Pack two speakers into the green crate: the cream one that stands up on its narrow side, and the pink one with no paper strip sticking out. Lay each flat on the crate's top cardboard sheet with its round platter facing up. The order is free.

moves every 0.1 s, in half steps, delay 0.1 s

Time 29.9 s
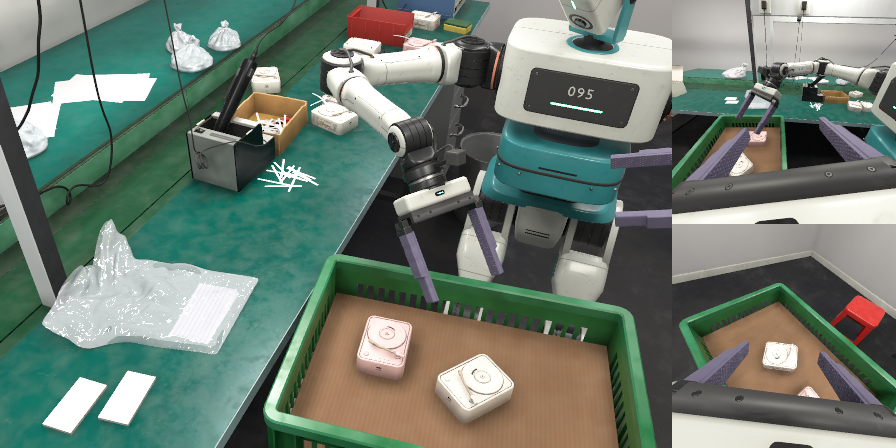C538 R558673440536571439414500449128e504628551 L616637462409529528524483596128e713675476

done
